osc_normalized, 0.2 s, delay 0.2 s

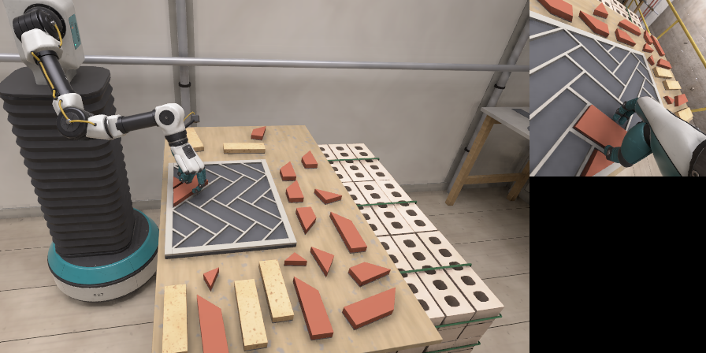R 469 -541 948, -19 6 -98, 71 -68 -18, 47, tips 16 15 124, 24 78 125, 7 77 126, -10 42 56, -22 42 51. Base. Camera 491 -1465 1616, 19 80 -57, 98 -18 8

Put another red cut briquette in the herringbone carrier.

[0.110, -0.193, 0.064, -0.036, -0.099, -0.043, -0.58, -0.003, -0.011, 0.000, -0.002, 0.013, 0.000, 0.000, 0.015, -0.001, 0.000, 0.001, 0.022, 0.000, -0.001, 0.010, 0.000, 0.000, 0.000]
